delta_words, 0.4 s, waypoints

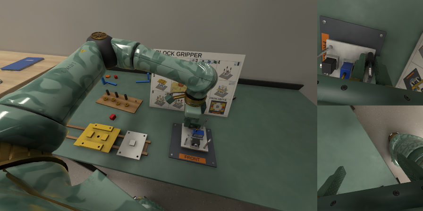R 438 247 -9, 0 100 1, -52 1 -85, 110. L 119 369 264, 0 100 0, 20 0 98, 20. Base. Head 29 46. Camera 445, 0 72 70, 100 0 0

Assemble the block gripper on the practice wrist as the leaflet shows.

R right 0 L left 5 up 68 away 3 E500500
